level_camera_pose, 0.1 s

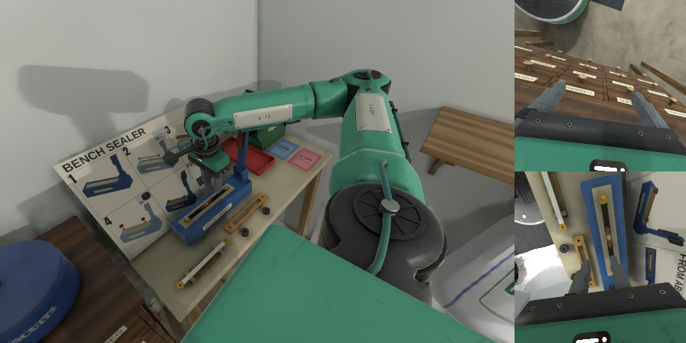R -120 481 461, 1 100 0, -77 1 64, 33. L -511 481 -246, 0 100 0, -56 0 -83, 110. Base. Head -56 43. Camera 628, 1 68 73, 100 -1 0
R470620365501600500423501564033 L372620188500600500444500417110 B500500500 E500500

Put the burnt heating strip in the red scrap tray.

R463621364501600500423501564033 L372620188501600500444500417110
